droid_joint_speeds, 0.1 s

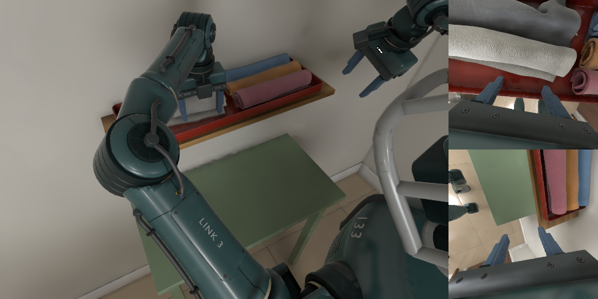R joints 134 50 -92 111 -69 100 -27, 396 -200 477, 34 -1 -94, 94 1 34, 60. L joints 128 21 -118 69 125 -90 33, 540 144 406, 5 0 -100, -12 -99 -1, 80. Torso joints 420. Base. Camera 53 316 836, 60 -29 -75, -44 -90 -1

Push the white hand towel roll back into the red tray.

[0.00, 0.00, 0.00, 0.00, 0.00, 0.00, -0.01, 0.45, -0.08, -0.02, -0.01, -0.03, 0.00, -0.03, -0.01, 0.27, 0.000, 0.000, 0.000, 0.00]
